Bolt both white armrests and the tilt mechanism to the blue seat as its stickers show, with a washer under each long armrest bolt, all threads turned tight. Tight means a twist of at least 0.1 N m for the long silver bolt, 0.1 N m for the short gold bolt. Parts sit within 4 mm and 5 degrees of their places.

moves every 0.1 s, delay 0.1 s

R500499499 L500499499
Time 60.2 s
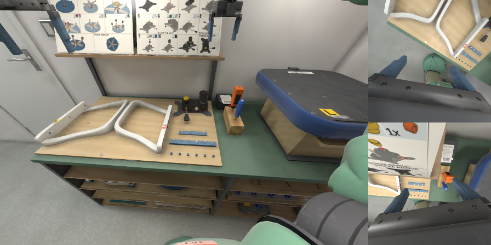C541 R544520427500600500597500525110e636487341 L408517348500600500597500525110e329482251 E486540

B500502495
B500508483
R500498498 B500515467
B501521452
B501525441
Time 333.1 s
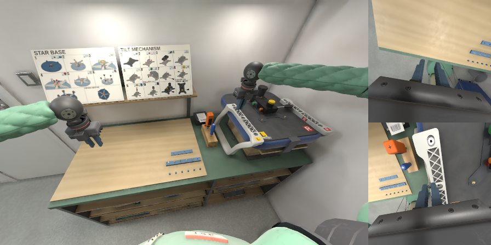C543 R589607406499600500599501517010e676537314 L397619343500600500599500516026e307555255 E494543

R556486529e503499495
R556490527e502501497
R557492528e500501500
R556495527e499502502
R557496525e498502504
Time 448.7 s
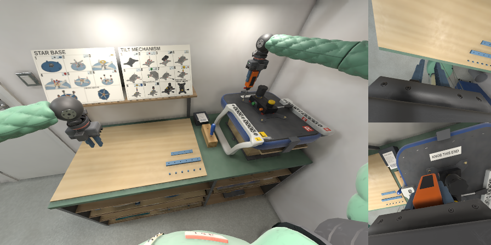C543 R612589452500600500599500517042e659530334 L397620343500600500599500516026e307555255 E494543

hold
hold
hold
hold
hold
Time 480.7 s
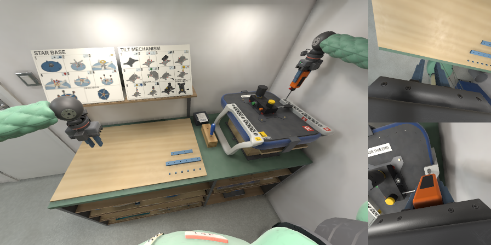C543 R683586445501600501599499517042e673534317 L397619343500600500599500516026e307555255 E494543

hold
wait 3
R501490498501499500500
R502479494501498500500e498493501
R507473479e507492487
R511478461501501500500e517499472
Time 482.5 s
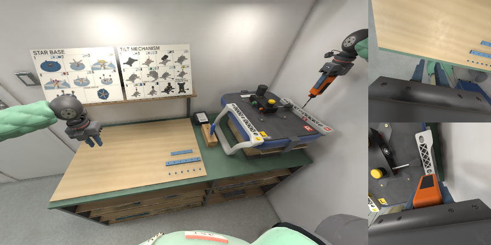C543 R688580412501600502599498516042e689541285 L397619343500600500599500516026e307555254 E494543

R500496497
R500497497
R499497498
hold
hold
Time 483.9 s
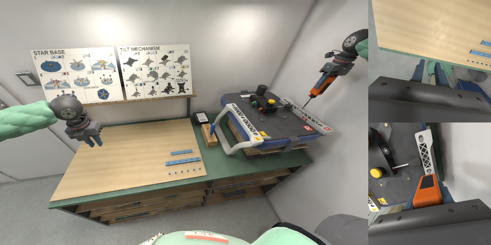C543 R688580412501600502599498516042e689541285 L397619343500600500599500516026e306555255 E494543

hold
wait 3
R499501498499500501500
R499505498
R499505499499500501500
R499504499
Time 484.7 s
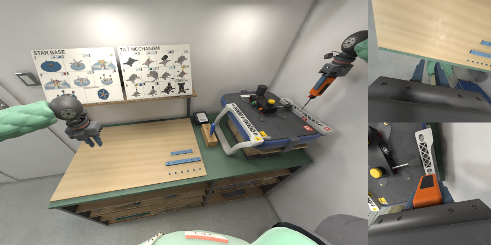C543 R688583412500600501599500516042e689541285 L397619343500600500599500516026e306555255 E494543

R499503498
R499502498
R499501498
R499503499
R499503499
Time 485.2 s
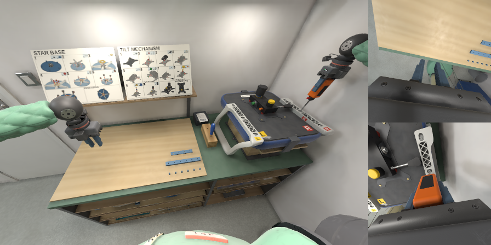C543 R689584412500600501599500516042e689542286 L397619343500600500599500516026e307555255 E494543

hold
R499504499
hold
hold
R500504498
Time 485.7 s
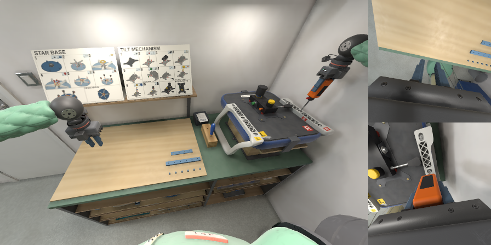C543 R689585413500600500599500516042e689542286 L397619344500600500599500516026e307555256 E494543

hold
R500504498500500500500
hold
R499504499
hold
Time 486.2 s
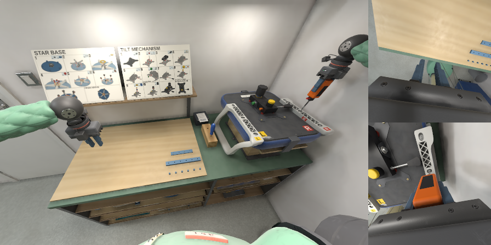C543 R689585413500600500599500516042e689542286 L397619344500600500599500516026e307555256 E494543

R500504498
R500504498
hold
R500505499
hold
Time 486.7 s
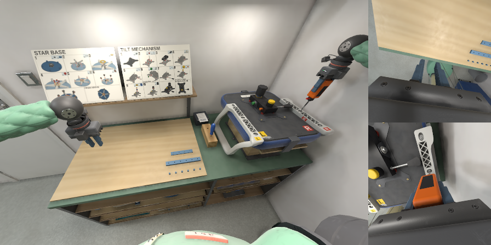C543 R689585413500600500599500516042e689542286 L397619344500600500599500516026e307555256 E494543

hold
hold
R500505498
hold
hold
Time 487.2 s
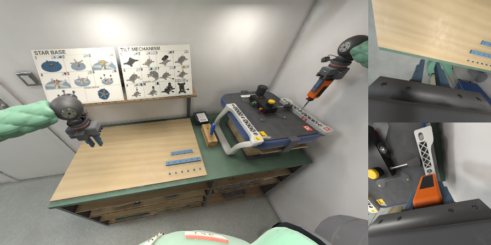C543 R689585413500600500599500516042e689542286 L397619344500600500599500516026e307555256 E494543

hold
hold
hold
hold
hold
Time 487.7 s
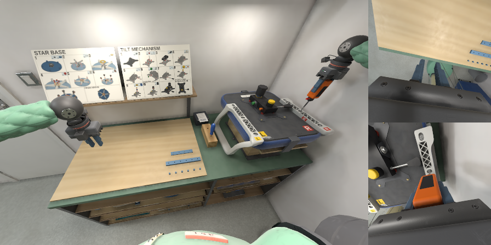C543 R689586413500600500599500517042e689542286 L397619344500600500599500516026e307555256 E494543

hold
hold
hold
hold
hold
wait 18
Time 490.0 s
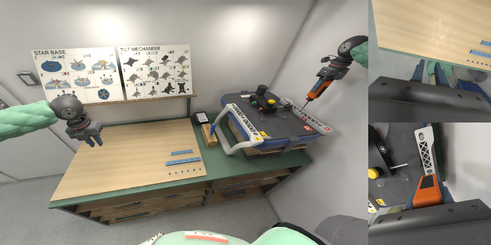C543 R689586413500600500598500518042e689542286 L397619344500600500599500516026e307555256 E494543

hold
R500491497500501500500e498493505
R500480493500499500500
R502472477
R504477459500501500500
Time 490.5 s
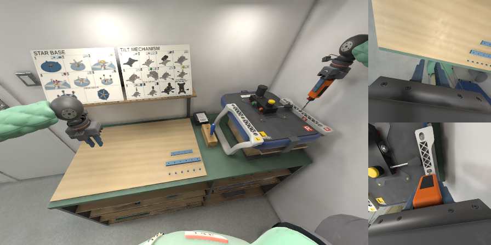C543 R689582410500600500598500519042e690542281 L397619343500600500599500516026e306555254 E494543

R507488445
R509497441500501500500
R509504445500501500500
R506508456
R503505476499501500500
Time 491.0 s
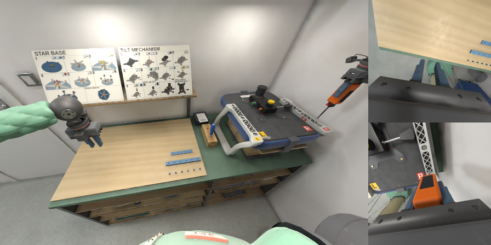C543 R693580384500600501599500517042e695554258 L397619344500600500599500516026e306555256 E494543

hold
R498497499
hold
R499497497
hold
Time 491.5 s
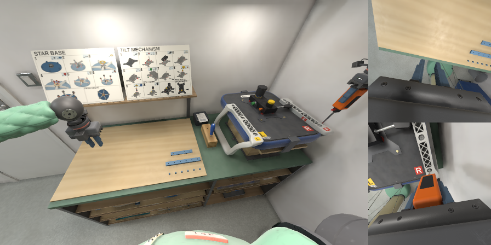C543 R694581380500600500599500516042e695555256 L396620344500600500599500516026e307555255 E494543

R499497497
R499497497
hold
hold
hold
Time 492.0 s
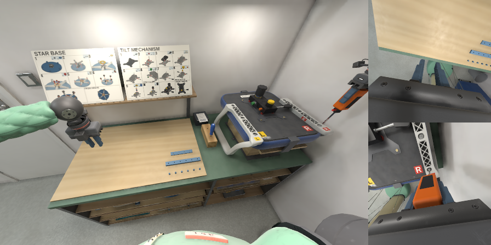C543 R694581379500600500599500516042e695555256 L396619344500600500599500516026e306555255 E494543

hold
hold
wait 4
R498497500
hold
hold
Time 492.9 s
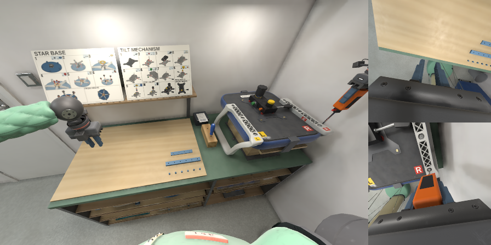C543 R694581380500600500599500516042e695555256 L396619344500600500599500516026e306555255 E494543

R499497499
hold
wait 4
R499501498
R499505498
R499505498
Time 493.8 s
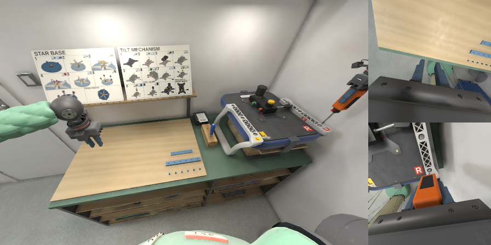C543 R694583380500600500599500516042e695555256 L397620344500600500599500516026e306555255 E494543

R499503499
R499502499
R499502499
R499502498
R499502498500500500500
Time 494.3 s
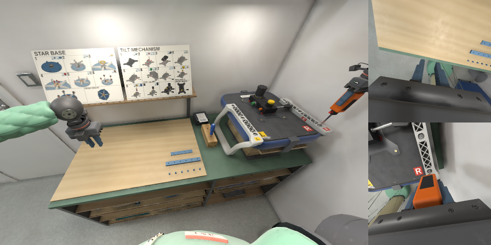C543 R694585380500600501599500516042e695555255 L397620344500600500599500516026e307555255 E494543

R499503498
hold
hold
hold
hold
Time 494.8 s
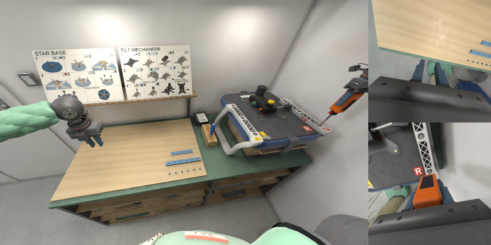C543 R694585380500600501599500516042e696555256 L397620344500600500599500516026e307556256 E494543

hold
R499504498
hold
hold
hold
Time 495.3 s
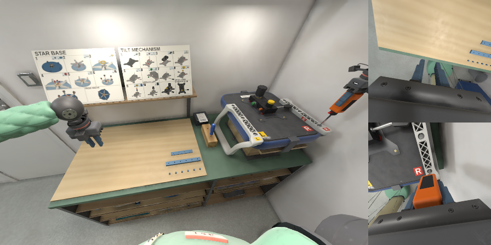C543 R694586380500600501599499516042e696555255 L397620344500600500599500516026e307556256 E494543

R500504499
hold
hold
R499504498
hold
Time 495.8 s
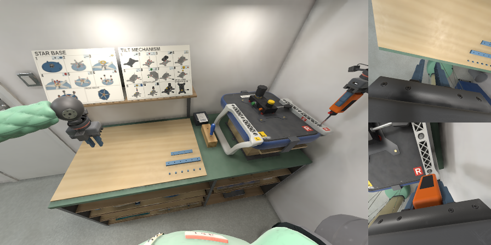C543 R694586380500600501599500516042e696555256 L397620344500600500599500516026e307556256 E494543

hold
hold
R500504499
hold
R499504498
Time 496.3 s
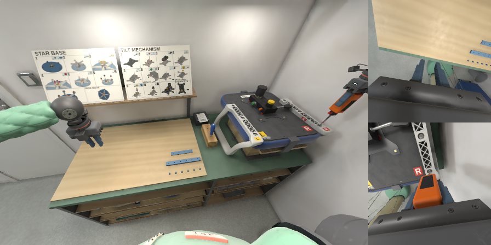C543 R694586380500600500599500516042e696555256 L397620344500600500599500516026e307556256 E494543

R499504498
hold
hold
hold
hold
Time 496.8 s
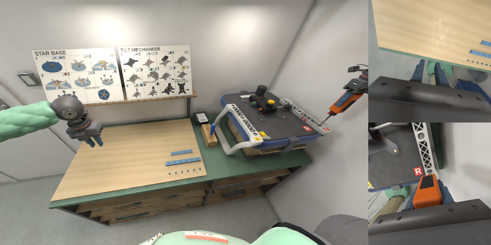C543 R694586380500600501599500517042e696555256 L397620344500600500599500516026e307556256 E494543

hold
hold
hold
hold
hold
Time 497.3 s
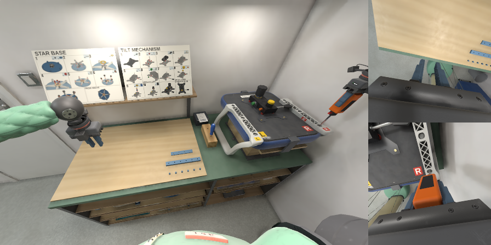C543 R694586380500600501598499518042e696555256 L397620344500600500599500516026e307556256 E494543

hold
hold
hold
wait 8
R498493499500499500500
R494482500500497500500
